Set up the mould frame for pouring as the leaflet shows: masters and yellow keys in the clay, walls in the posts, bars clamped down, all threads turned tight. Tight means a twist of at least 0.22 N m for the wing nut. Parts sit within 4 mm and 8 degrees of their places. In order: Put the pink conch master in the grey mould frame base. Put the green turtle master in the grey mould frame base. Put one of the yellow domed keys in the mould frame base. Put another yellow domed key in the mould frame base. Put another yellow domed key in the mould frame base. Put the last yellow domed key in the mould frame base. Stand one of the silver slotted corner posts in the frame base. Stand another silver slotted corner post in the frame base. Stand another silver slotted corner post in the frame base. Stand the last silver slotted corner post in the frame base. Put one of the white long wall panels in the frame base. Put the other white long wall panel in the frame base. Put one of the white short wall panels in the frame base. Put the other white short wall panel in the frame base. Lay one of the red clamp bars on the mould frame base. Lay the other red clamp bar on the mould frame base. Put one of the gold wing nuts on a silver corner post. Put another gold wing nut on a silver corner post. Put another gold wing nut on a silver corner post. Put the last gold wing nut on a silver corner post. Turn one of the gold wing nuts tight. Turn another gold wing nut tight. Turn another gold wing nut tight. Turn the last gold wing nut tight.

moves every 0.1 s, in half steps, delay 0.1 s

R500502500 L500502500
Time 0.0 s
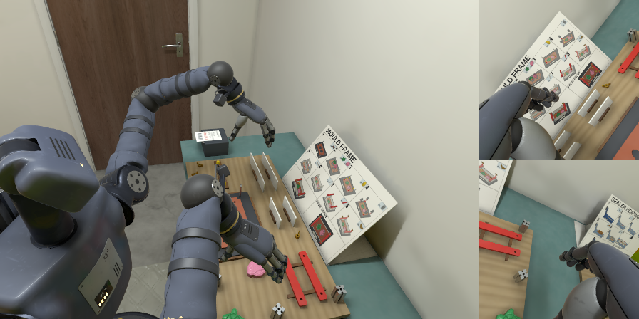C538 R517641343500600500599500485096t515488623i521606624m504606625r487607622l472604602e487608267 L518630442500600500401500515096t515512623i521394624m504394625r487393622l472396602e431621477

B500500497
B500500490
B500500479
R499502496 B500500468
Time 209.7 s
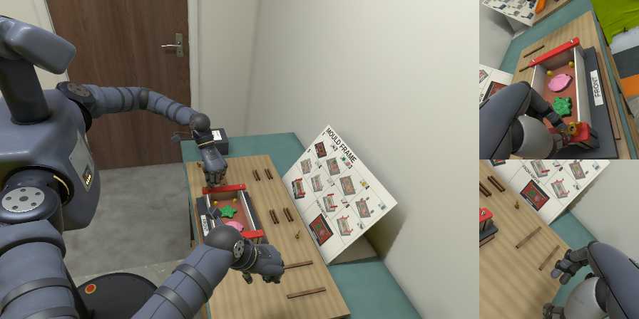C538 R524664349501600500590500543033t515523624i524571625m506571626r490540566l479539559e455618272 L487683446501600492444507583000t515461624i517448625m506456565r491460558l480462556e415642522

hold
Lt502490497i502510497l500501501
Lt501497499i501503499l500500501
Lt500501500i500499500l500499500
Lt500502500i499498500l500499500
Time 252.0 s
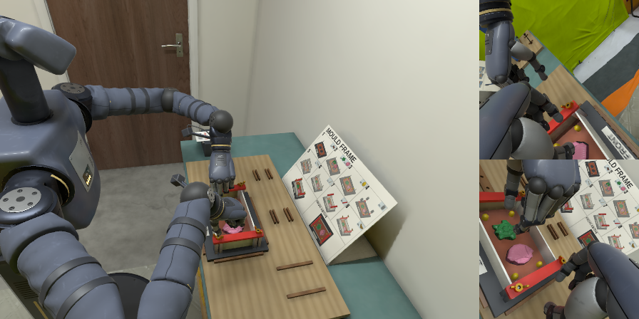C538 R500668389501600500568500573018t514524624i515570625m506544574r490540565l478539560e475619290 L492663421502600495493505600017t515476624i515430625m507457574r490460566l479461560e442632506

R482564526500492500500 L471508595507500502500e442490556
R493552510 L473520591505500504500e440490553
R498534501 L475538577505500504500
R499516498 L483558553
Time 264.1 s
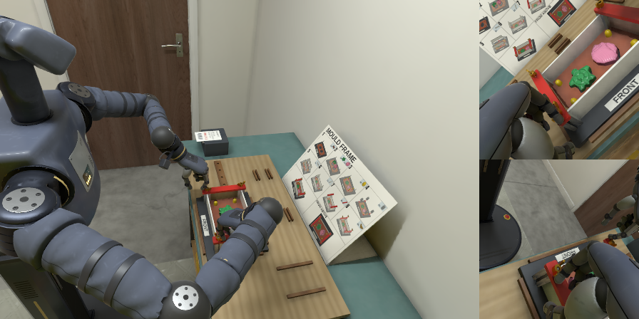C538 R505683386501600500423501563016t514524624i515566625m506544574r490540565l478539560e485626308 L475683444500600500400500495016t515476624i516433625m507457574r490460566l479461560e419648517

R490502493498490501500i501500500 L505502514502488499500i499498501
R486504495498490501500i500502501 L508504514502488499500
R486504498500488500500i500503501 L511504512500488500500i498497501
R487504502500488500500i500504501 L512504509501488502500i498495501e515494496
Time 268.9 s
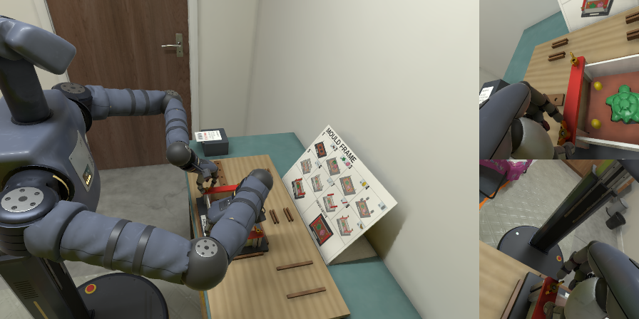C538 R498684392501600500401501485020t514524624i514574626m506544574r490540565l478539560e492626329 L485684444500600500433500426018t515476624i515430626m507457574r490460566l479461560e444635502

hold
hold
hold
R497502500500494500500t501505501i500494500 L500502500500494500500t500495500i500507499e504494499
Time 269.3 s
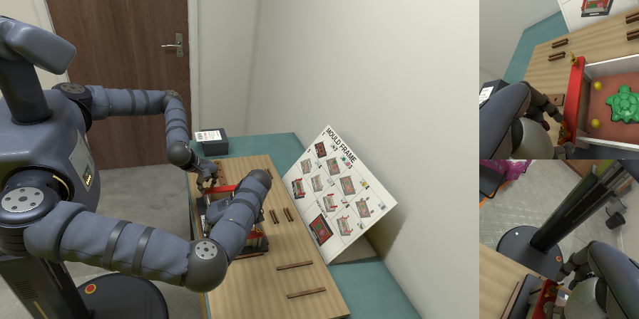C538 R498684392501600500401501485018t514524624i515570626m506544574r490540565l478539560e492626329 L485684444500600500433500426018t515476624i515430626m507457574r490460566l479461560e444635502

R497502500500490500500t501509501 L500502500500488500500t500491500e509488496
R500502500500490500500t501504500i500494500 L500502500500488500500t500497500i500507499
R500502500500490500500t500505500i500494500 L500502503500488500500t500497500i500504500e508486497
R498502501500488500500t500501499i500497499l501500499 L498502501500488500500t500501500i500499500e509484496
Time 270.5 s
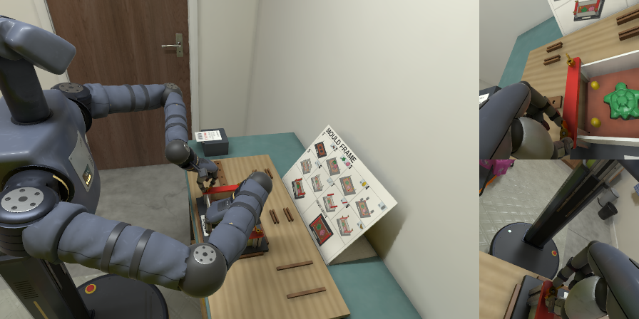C538 R497684392501600499400501508005t515532625i516561626m506544575r491541566l478539560e490626324 L485684444500600500419500442007t516469624i515438625m506457574r490460565l479461559e442628507

R500502500502572499500i500500499 L500502503500574500500r500500499l500500499
R500502500500572500500 L500502500497574500500
R500502500501574502500e477496437 L500502500497574500500e443472551
R500502500503574500500 L500502503497574500500
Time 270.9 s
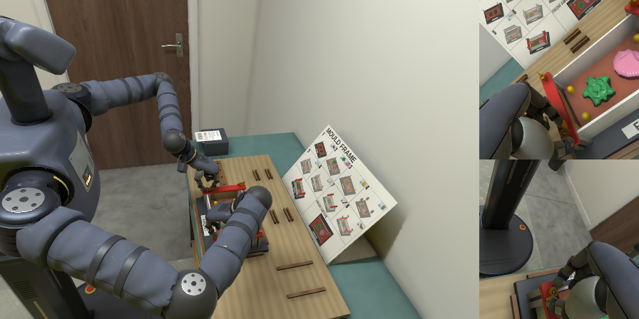C538 R497684392501600499419501559006t513532625i516561625m506544575r491541566l478539560e486626311 L485684444500600500400500493008t517470624i515438625m506457573r490460565l479461558e431622518

R500500500502574499500t502503499i499501500m500500499r500500499l500500499 L500502503500574500500
R498500501502574499500m500500498 L498502501500574500500
R498502501503572500500r499500498e474484449 L498504501498574501500e470464517
R501502502501570502500l501501499 L500504503498572501500
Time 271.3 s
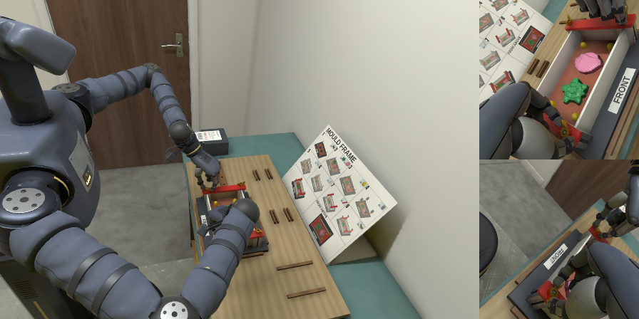C538 R497684392501600500462501592006t511532624i516561625m506544573r490541565l478539559e481624299 L484684444500600501412499547007t518469624i515436626m506457573r490460565l479461558e423617523

R500502500500568500500 L500502503498568501500
R500502500500566500500 L501504502498566501500
R500502500500564500500 L501504502498564501500
R501502502500564500500 L500502500498562501500
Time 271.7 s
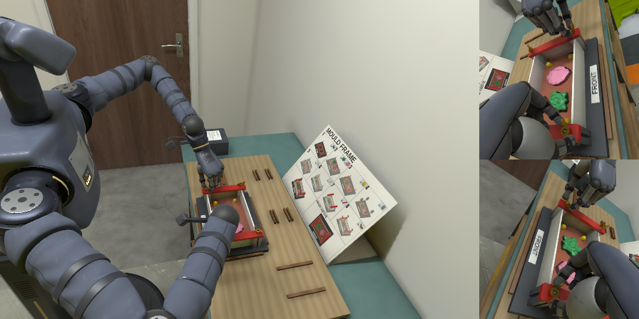C538 R497684392501600499509501600006t509532624i516562625m506544573r490541564l479540558e477621293 L485684445500600501444500583008t521468624i515435626m506457573r490460565l479461558e424612523

R501502502500564500500 L500502500498564501500
R500502500502562499500 L499502498498564501500
R502502499502558499500 L497502500498560501500
R502500499500552500500 L497502500498552501500
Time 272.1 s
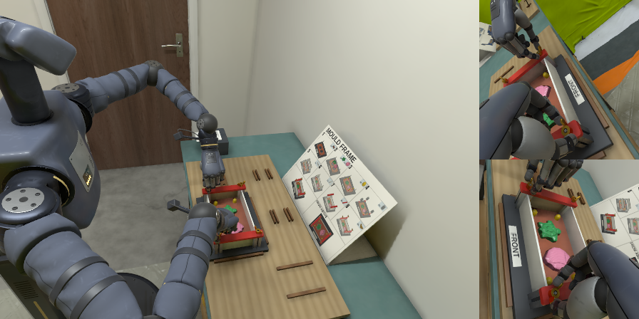C538 R497684392500600500551500586006t507532624i516562625m506544573r490541564l479540558e476624292 L485684445500600500485500599007t522468624i515435626m506457573r490460565l479461558e428617520

R503500500500544500500 L497502500500542500500e525502483
R503500500500534500500e508506514 L497502500501534502500
R502500499499526498500 L497502500501528502500
R500500497499520498500 L497504500500520500500
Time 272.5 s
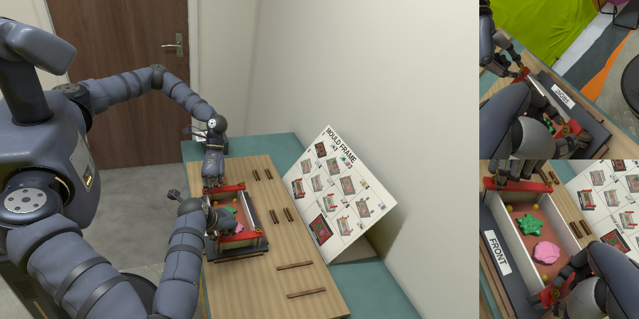C538 R497684393500600500571500571006t506531623i517561625m506544573r490541564l479540558e477626294 L485683445500600500511500599008t523469624i515435626m506457573r490460565l479461558e432617517

L497504500
hold
hold
R499502498500500500500 L499502498500500500500
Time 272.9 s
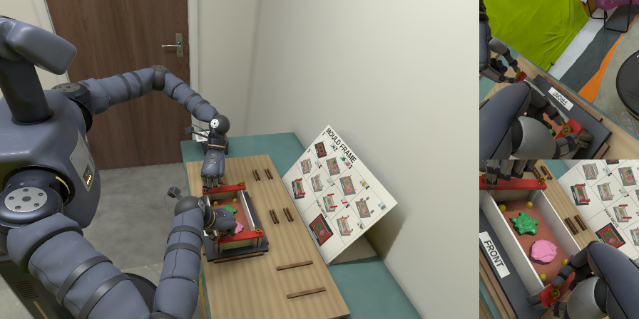C538 R497684393501600500573499568006t505532623i517562625m506544573r490541564l479540558e478627295 L485683445500600499514501599008t524469624i515435626m506457573r490460565l479461558e433618517

hold
hold
hold
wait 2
R502502499500476500500t510502501m500500499 L497504500501474502500t492500500
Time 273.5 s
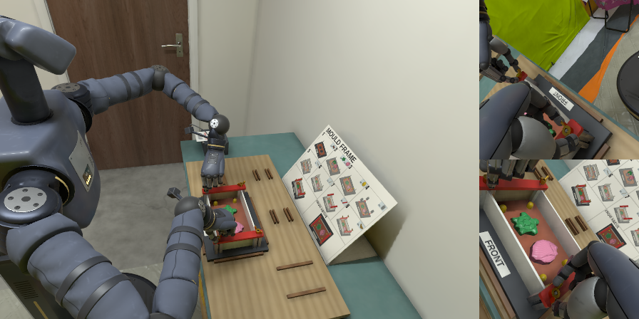C538 R497684393501600500573499569006t505532623i517562625m506544573r490541564l479540558e477627295 L485683444500600499513501599008t524469624i515435626m506457572r490460565l479461558e433618517

R502502499497446500500t510498501i499503500m500499500r500500501 L496506501501446502500t492502500i501500499m500500501l500500501
R500502497497430500500t509494501i499507501m500500501l500499501e494484492 L498506501502432499500t493505500i500496500r500500501e464472525
R500500500500430500500t506492500i499507500m500500502e501462494 L501502502500430500500t495506500i500494500m500500502r500500502
R501486502503454500500t504493500i499506500r500500501 L500488500499454498500t496506500i499494500l500500501
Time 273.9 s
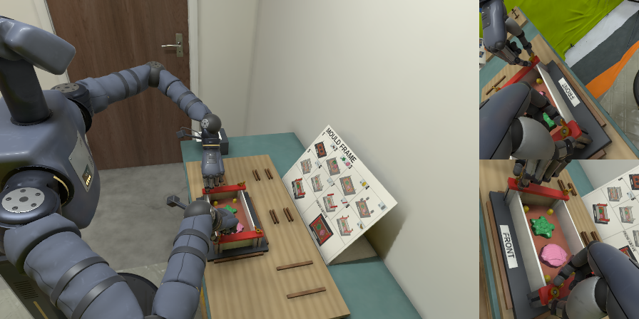C538 R497684392501600498540501592011t513528624i516566625m506543573r490541565l479539559e476622292 L485684445500600501473499596012t517472624i515434625m506457573r490460565l479461559e426613521

R503472500t502495500 L500474500499482498500i500497500
R500466500t501499500i500501500 L500466500t500501500i500499500
R500462500e499474496 L502460499
R506458501500504500500t500501500 L506458501500504500500
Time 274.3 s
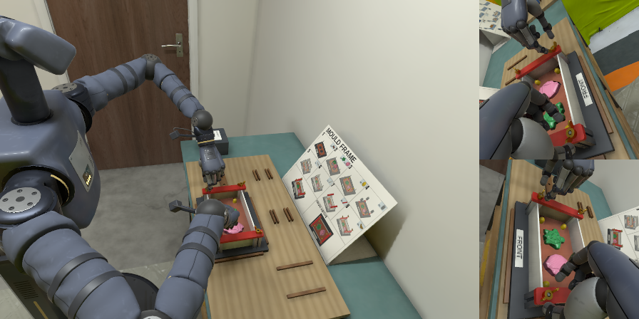C538 R497678392501600500527500596019t516523624i515570625m506544575r490540566l479539559e476616291 L485678445500600500460500592018t515477624i515430625m506457575r490460566l478461560e424609522

R515454504500506500500 L514454505501506502500
R530454507500512500500t499500500 L530452507500510500500
R547456512500520500500 L547458509500514500500
R568468516500528500500 L566470515500522500500
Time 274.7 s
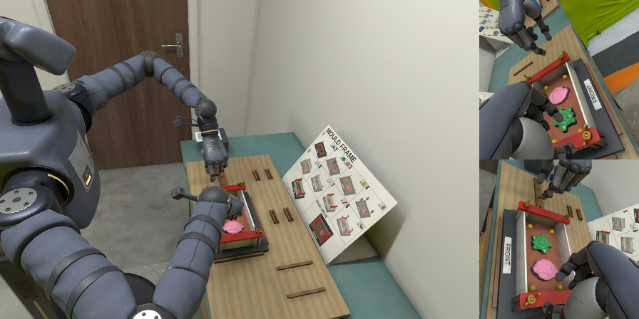C538 R502668393501600500534500594018t515524624i515570625m506544575r490540566l479539559e478612293 L489667446500600500465500594018t515476624i515430625m506457575r490460566l478461560e427607521

R584484522500534500500 L583484520498526501500e558506461
R591506521500536500500 L590506522498528501500e570514450
R588524521500536500500 L588526521500528500500
R568546516502528499500 L566548515502522499500
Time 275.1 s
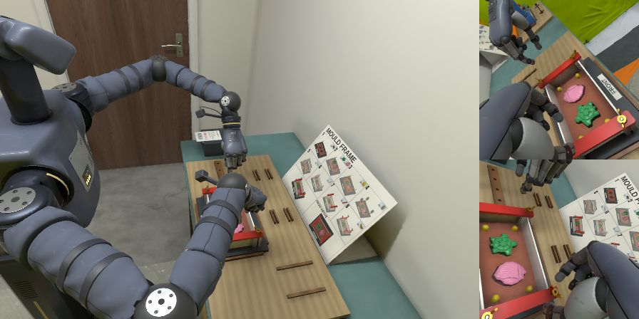C538 R520665397500600500556500583018t515524624i515570625m506544575r490540566l479539559e483611302 L507665450499600499484501599018t515476624i515430625m506457575r490460566l478461560e440611511

R543564510502518499500 L541562511502514499500
R521558504500510497500 L519556506
R506544501 L507542502
R498524501 L501524502
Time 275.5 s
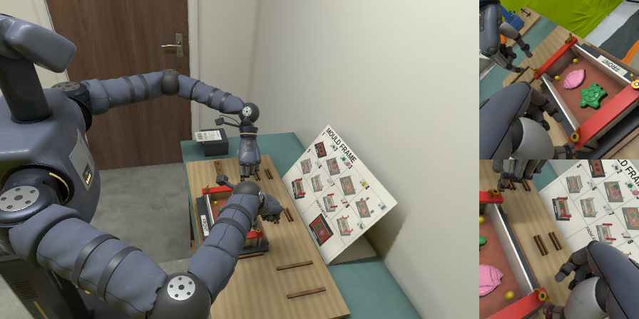C538 R528676399501600500566500575018t515524624i515570625m506544575r490540566l479539559e485617306 L515676452499600500493500600018t515476624i515430625m506457575r490460566l478461560e445618505

R497512500500500500500
hold
hold
R488500491 L496500515
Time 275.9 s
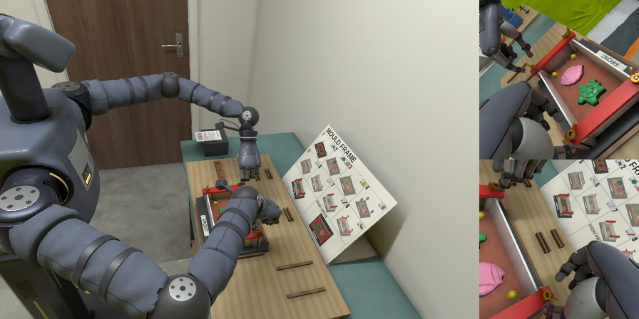C538 R528678399501600500566500575018t515524624i515570625m506544575r490540566l479539559e485618306 L515678452500600500493500600018t515476624i515430625m506457575r490460566l478461560e445619505

R477498483 L495500529
R469498476 L493500538
R468500474 L493500538
R477510483 L498510527
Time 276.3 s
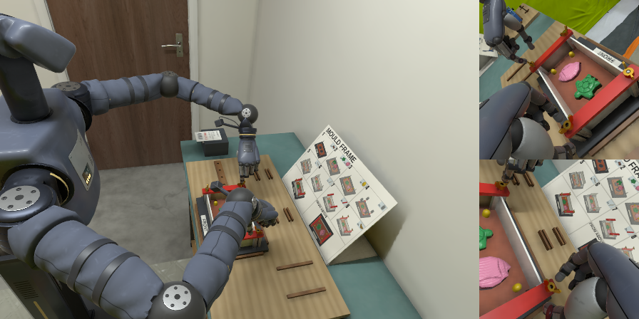C538 R523678396501600500566499575018t515524624i515570625m506544575r490540566l479539559e482618300 L514678458500600500493500600018t515476624i515430625m506457575r490460566l478461560e443619508

R488520491 L500520513
R498526497 L501526504
R500526500 L501522502
R498516507500496500500 L504514499500496500500
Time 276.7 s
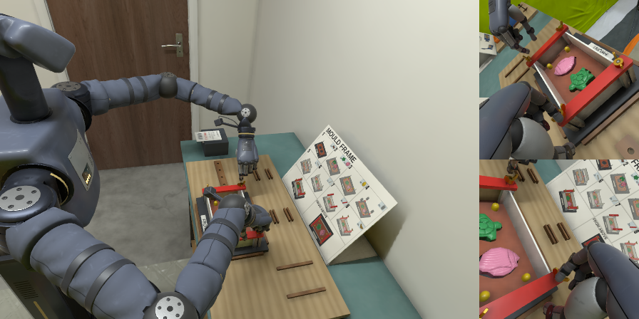C538 R521681394501600500566499575018t515524624i515570625m506544575r490540566l479539559e481620299 L514682461500600500493500600018t515476624i515430625m506457575r490460566l478461560e442621508

R497506510500494500500 L507506500500492500500
R501502512500494500500 L509502498500490500500
R504502512500492500500 L512502496500490500500
R507502512500492500500 L512502493500490500500i499498500e503490498
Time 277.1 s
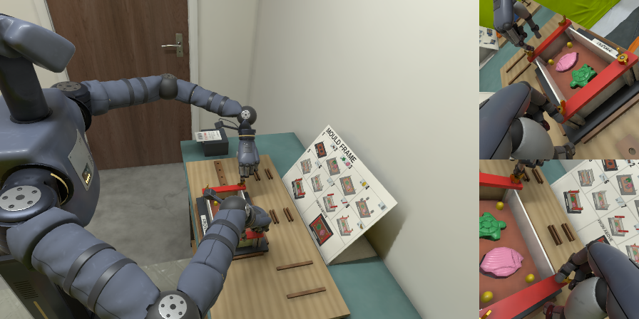C538 R521682396501600500563499578017t515524624i516567625m506544574r490540566l479539559e482620301 L515683461499600500487500599017t515476624i516432625m506457575r490460566l478461560e443622508

R510504510500492500500i499504501 L514502492500490500500i498497500
R514504509500492500500i499505501 L512504489500490500500i498495501
R515504506500492500500 L508504487500490500500i498494501
Ri499506501 L503504490500494500500i498493501
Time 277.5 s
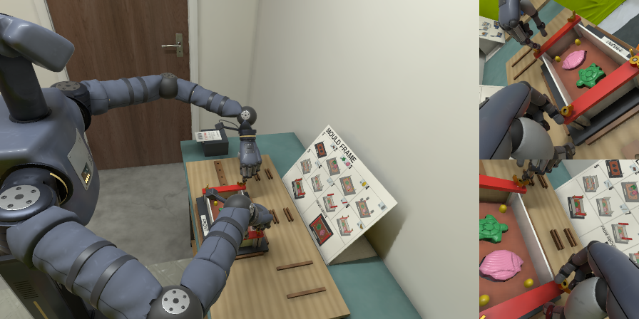C538 R523682398501600500558499582017t515524624i515567625m506544574r490540566l479539559e483620303 L517682459499600500480500598016t515476624i515434625m506457575r490460566l478461560e443621507

Ri499507501
R503502500 Li499493501
hold
L500504497
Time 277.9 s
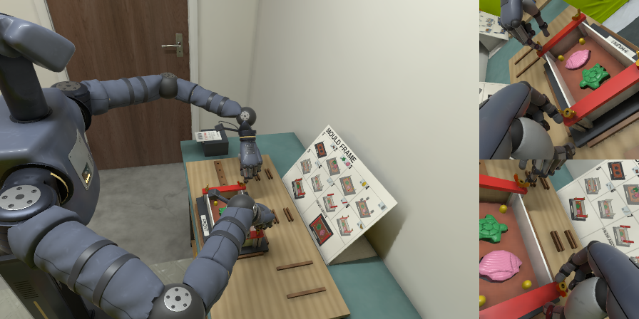C538 R523683398501600500557499582018t515524624i515570626m506544575r490540566l479539559e484620303 L517682459500600500478500598018t515476624i515431626m506457575r490460566l478461560e443621507

Li499495500
Ri499504500
R507502500500498500500 L500504493500498500500
R513502498500494500500 L498504487500494500500
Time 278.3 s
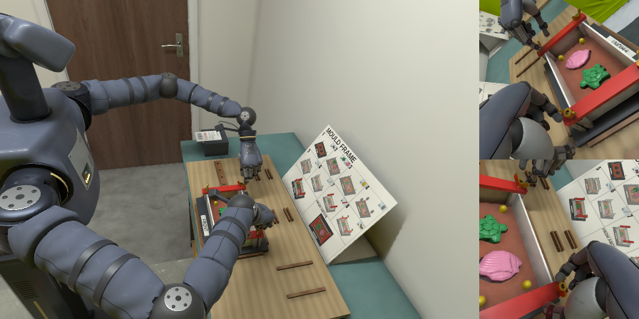C538 R523683398501600500556500583018t515524624i515570625m506544575r490540566l479539559e484620303 L518682458500600500478500598019t515476624i514429625m506457575r490460566l478461560e443621508

R516502498500494500500 L495504486500490500500i500496500
R516502495500494500500 L492502486500490500500i500497500
R516500491500492500500 L490502487500490500500
R516500488500492500500i499502500 L489502488502490499500
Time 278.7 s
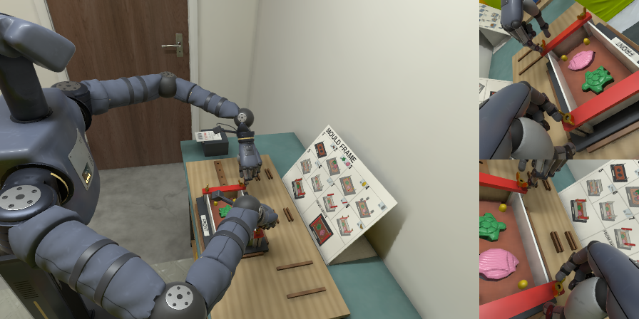C538 R526683397501600500552500585019t515524624i515572625m506544575r490540566l479539559e484620304 L516683456500600499471501596019t515476624i514428625m506457575r490460566l478461560e441620509

R515502486500494500500i499500500 L487502490500490500500i501500500
R511502484500494500500e498490494 L484502492500492500500
R505502484499494498500i499498500 L484502495500492500500i501501500
R504502482499492498500i499496500 L482502496500490500500i501502501
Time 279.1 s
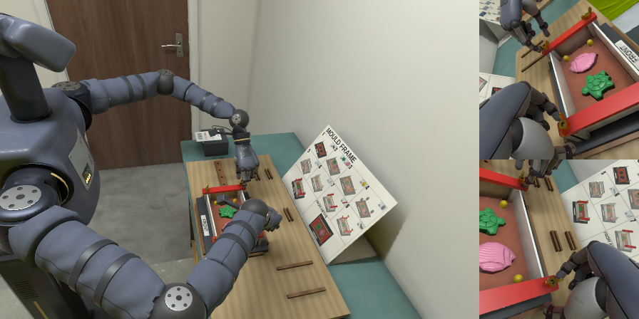C538 R528683395500600500547500588020t515524624i515574626m506544575r490540566l479539559e483618303 L514683454500600500465500593020t515476624i515427625m506457575r490460566l478461560e438619512

R500502483500492500500i500495500 L483502500500490500500
R498502484500494500500i500494500 L484502502501492502500i501504500e488486511
R495502486500494500500i500493499 L486502505501492502500i501505499e490482510
R492502489500492500500i501492499 L488502507500490500500i501506499
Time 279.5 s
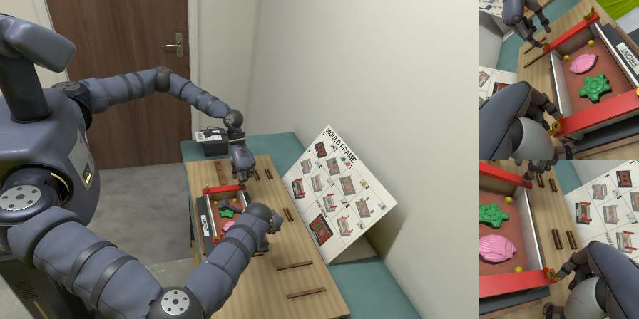C538 R528683392501600500542500591020t515523624i514574626m506544574r490540566l479539559e482619301 L511683454500600500458500591020t515476624i515426626m506457575r490460566l478461560e436616514

R489504488500492500500 L488502511500490500500i501506499
R486502491498492501500i501492499 L491502514500490500500i501507499
R485502496498492501500i501492498 L494502515500490500500
R484502499500492500500i501492498 L496502515500490500500i501508499
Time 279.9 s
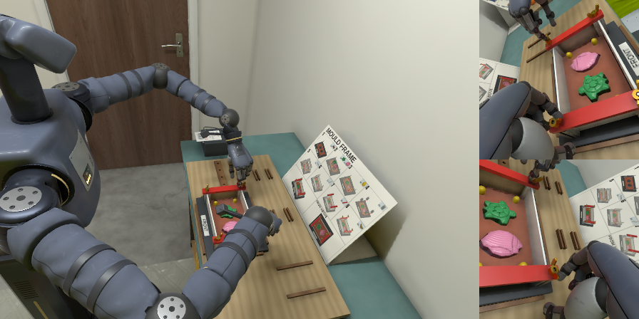C538 R527683390501600500537500593019t515523624i514571626m506544574r490540566l479539559e481619299 L509683456500600499451500587020t515476624i515427626m506457575r490460566l478461560e433615517

R484502502500492500500 L500502517500490500500i500508498
R485502506500492500500i501496499 L505502516502490499500i500507498
R486502511500492500500i501498500 L509502516502490499500i499507498
R488504514500492503500 L512502516502488499500
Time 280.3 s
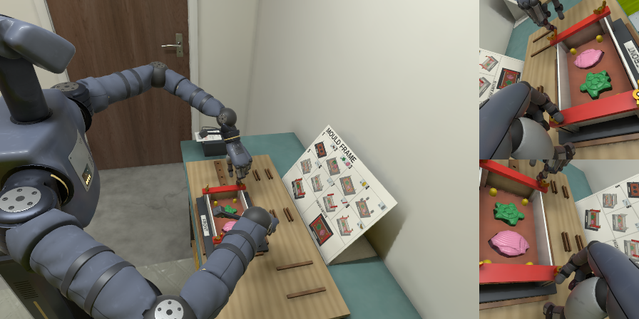C538 R524683391502600500532499595016t515524624i515565624m506544574r490540566l479539559e481620299 L509683458500600500445500584017t515476624i516432625m506457575r490460566l478461560e432615518

R491504514500490503500i500501501 L514502512500488500500i499503500
R494504515500490500500i500503501 L514502509500490500500i499500500
R496504515500492500500i500505501 L515502506502490499500
R501504514498492501500i500506501 L515502504502488499500i498498501
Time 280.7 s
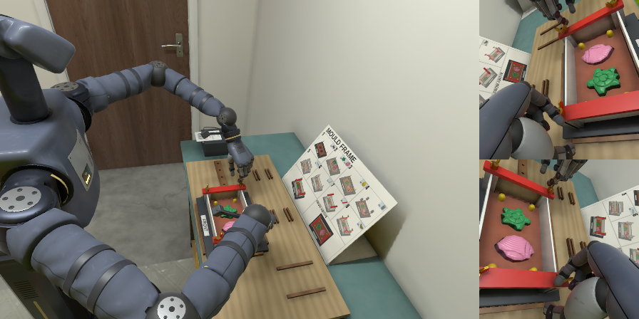C538 R523682393501600500526499597015t515524624i516563624m506544574r490540566l479539559e482620301 L511683459500600500439500580015t515476624i516436624m506457575r490460566l478461560e432614517

R505506514498492501500i500507501 L516502501500488500500i498496501
R508506514500492500500i499508501 L514504499500488500500i498495501
R511506512500492500500i499509501 L513504498500488500500i498493501
R513504510500492500500i499510501 L512504493500490500500i498491501
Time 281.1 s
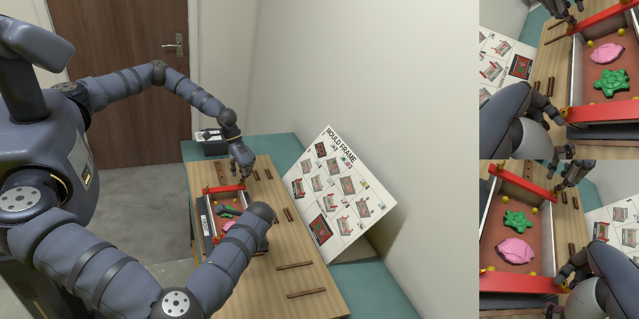C538 R524683395501600500520500598016t515524624i516565625m506544575r490540566l479539559e484621304 L513683458500600500433500574015t515476624i516437624m506457575r490460566l478461560e434613516

R517504510500492500500 L512506489500490500500i498490501
R519504506500492500500i499508501 L509506488502490499500i497489502
R520504500500492500500 L504506485502490499500i497486502e511480492
R519502496500492500500i498503501 L501506482500490500500i498486502e508478491
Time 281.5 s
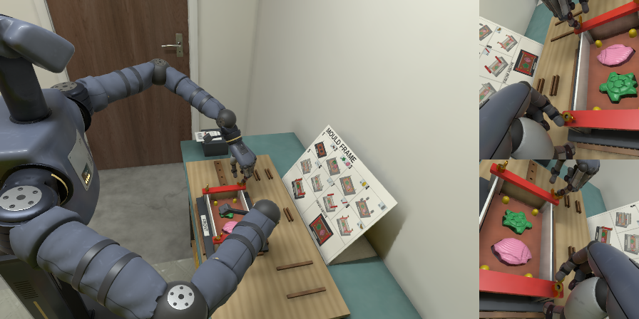C538 R527683397501600500514500599020t515524624i516573626m506544575r490540566l479539559e485622307 L514683457500600500428500569016t515476624i515434625m506457575r490460566l478461560e435610515

R517502492500494500500e504498505 L496504481500490500500e506478495
R513504488500494500500i499498500 L491502484501490502500e502482496
R512500489500492500500i499495500 L489498486500490500500i500500499e502482499
R506504488500492500500i500494499 L486502488500490500500i501503500
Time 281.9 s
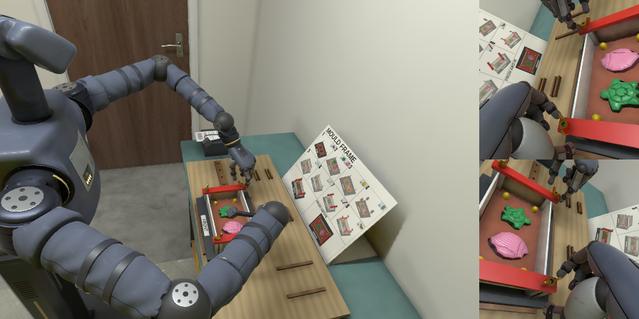C538 R530683395501600500509500600022t515523624i514577626m506544575r490540566l479539559e485623308 L513683453500600500423500563023t515476624i513421626m506457575r490460566l478461560e436607514

R505502486500494500500i500492499 L487500492500490500500i501507500
R502504486500494500500i501492499 L486504495500490500500i501509500
R500502487500492500500i501492499 L487502500500490500500i501511499
R498502487500492500500i501491499 L487502502500490500500i501509499
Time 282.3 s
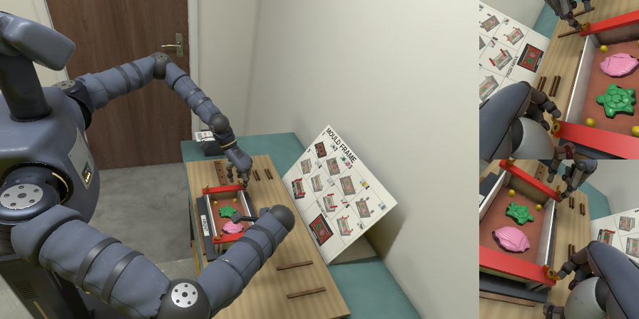C538 R531683393501600500503500600021t515523624i514574626m506544574r490540566l479539559e485623307 L510683452500600499418500557020t515476624i514426626m506457574r490460566l478461560e435605515

R493502488498492501500 L487502502500490500500i501503499
R492502489498492501500i501491498 L488502504502490499500
R488502491500492500500 L490500507502490499500e492490503
R487502492500492500500 L492500509500490500500
